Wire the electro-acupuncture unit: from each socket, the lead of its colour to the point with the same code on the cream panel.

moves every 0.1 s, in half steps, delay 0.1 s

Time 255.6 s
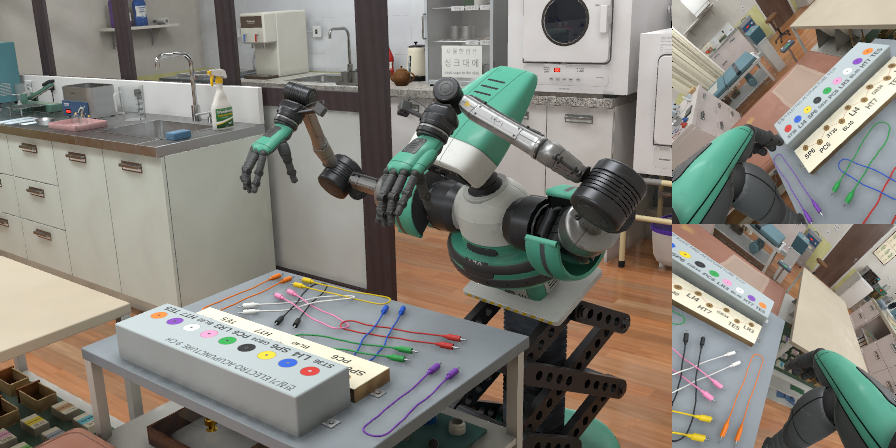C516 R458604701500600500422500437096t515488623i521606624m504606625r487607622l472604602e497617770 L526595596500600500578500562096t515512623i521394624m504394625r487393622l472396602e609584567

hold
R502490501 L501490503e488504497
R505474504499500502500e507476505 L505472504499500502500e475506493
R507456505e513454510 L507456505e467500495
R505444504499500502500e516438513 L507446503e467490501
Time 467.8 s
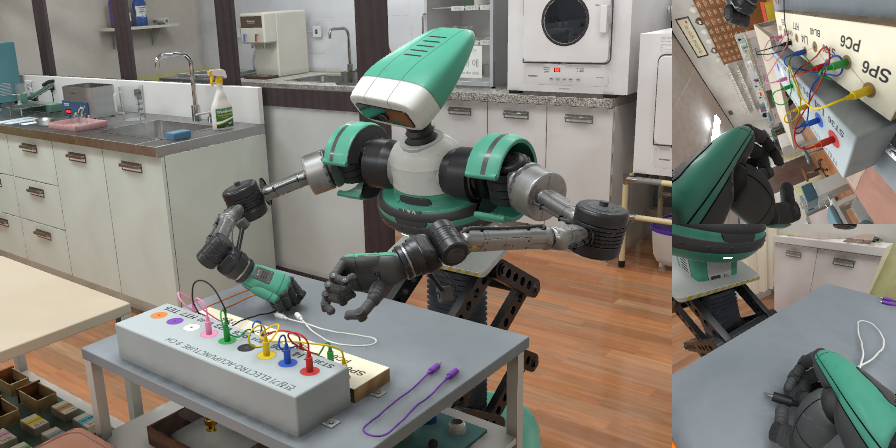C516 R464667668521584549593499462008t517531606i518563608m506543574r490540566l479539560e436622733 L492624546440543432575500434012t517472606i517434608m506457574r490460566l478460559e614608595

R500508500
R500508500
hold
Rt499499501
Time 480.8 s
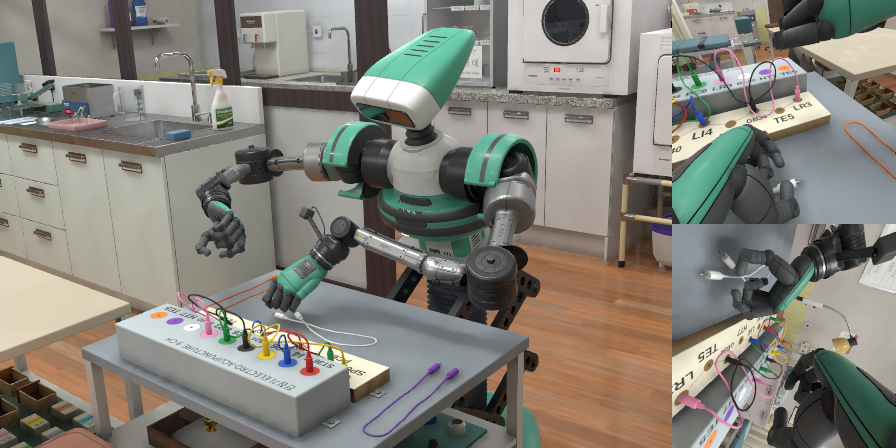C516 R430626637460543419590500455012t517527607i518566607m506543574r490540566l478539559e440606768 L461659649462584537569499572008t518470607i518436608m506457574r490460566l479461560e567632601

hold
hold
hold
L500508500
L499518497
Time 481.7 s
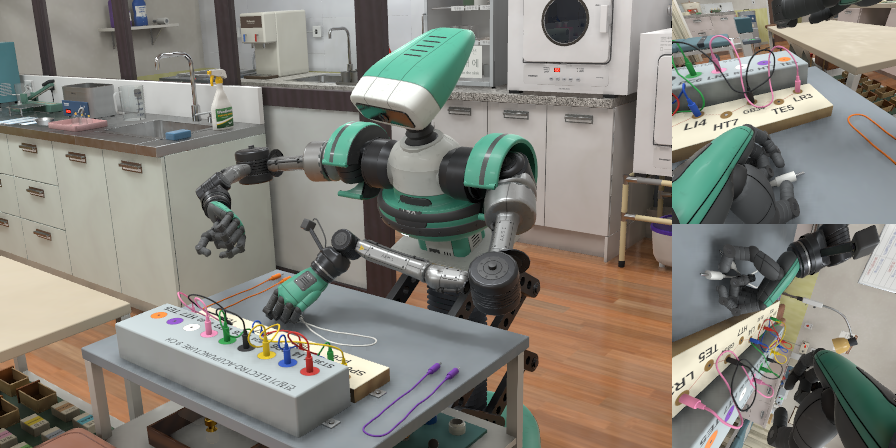C516 R430626637460543419590500455012t517527607i518566607m506543574r490540566l478539559e440606768 L461665649461584537570500572008t518470607i518436608m506457574r490460566l479461560e569635602

L500514500
L500510500
Lt499500500
hold
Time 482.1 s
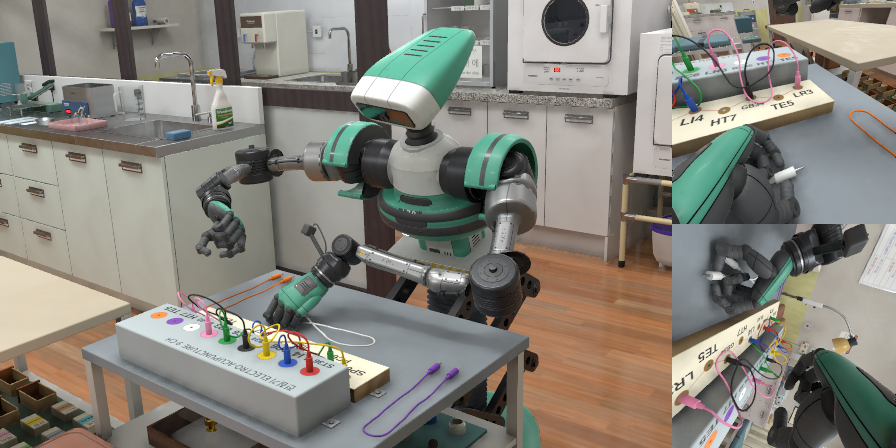C516 R430626637460543419590500455012t517527607i518566607m506543574r490540566l478539559e440606768 L460667649460584537569501572008t518470606i518436608m506457574r490460566l479461560e569636603

L502506501501500498500
hold
hold
Lt498500500
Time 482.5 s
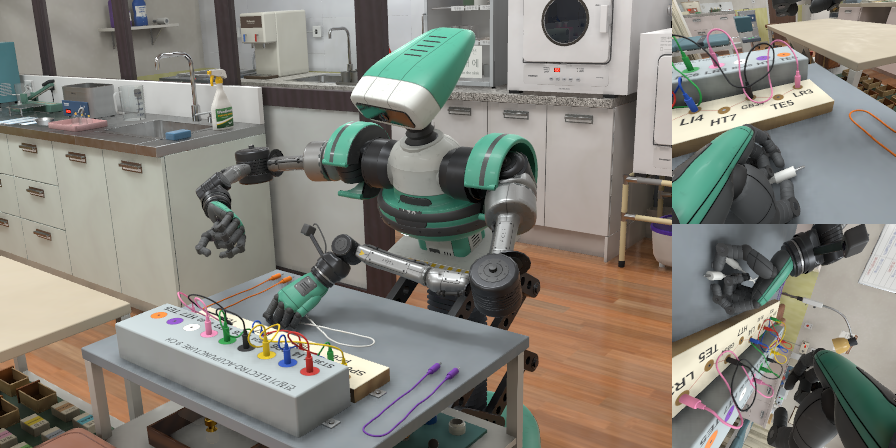C516 R430626637460543419590500455012t517527607i518566607m506543574r490540566l478539559e440606768 L460667649461584537570500572008t518469606i518436607m506457574r490460566l479461560e569636603

Lt499495500i500505500
hold
hold
Li500504500
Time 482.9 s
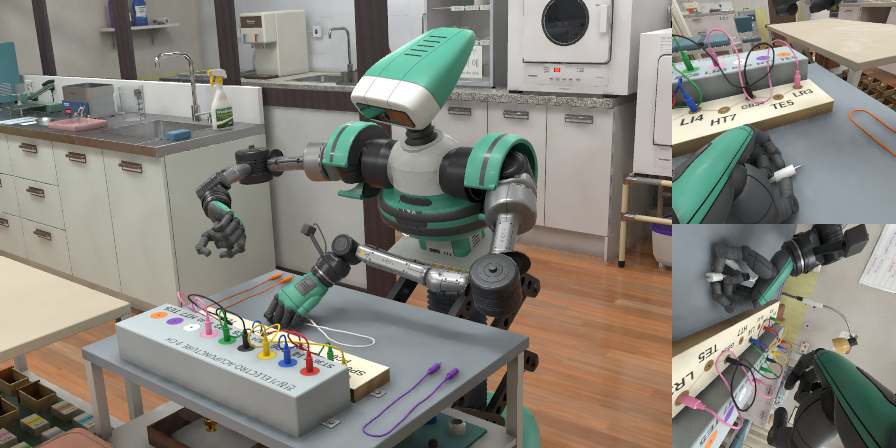C516 R430626637460543419590500455012t517527607i518566607m506543574r490540566l478539559e440606768 L460667649461584537570500572002t518466606i518440607m506457574r490460566l479461560e569636603

Lt499503500i500504500
Lt499500499i500503499
Lt500493496i501507496m500500498r500500497l500500498
L502506501t501487494i502511494m500500497
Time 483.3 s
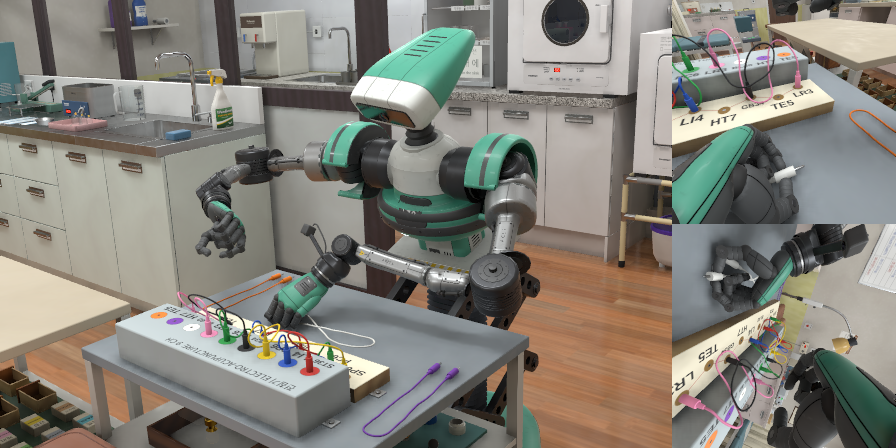C516 R430626637460543419590500455012t517527607i518566607m506543574r490540566l478539559e440606768 L460667649461584537570500572002t518467606i518442607m506457574r490460566l479461560e569636603

Lt501487494i502512494m500500497r500500497l500500497
Lm500500497r500500497
Lt501488494i502512494m500500497r500500497l501500498
L500504500t501487494m500500497r500500497l501499498
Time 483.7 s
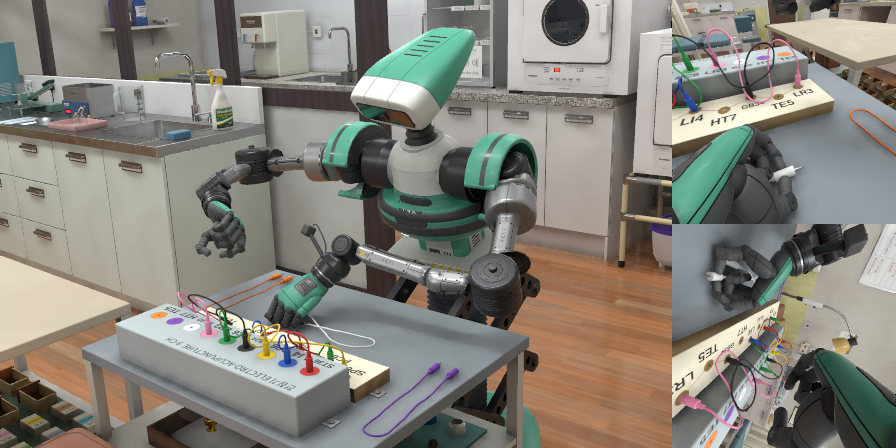C516 R430626637460543419590500455012t517527607i518566607m506543574r490540566l478539559e440606768 L460668649461584537570501572000t518464605i519443607m506457570r490460562l479461556e569636603

L500496500m500500497r500500497l501499498
L502484501e496488494
L500470500t502487493i497512493m500500497r500499497l500500498
L500462500t502491495i496508496l500500498
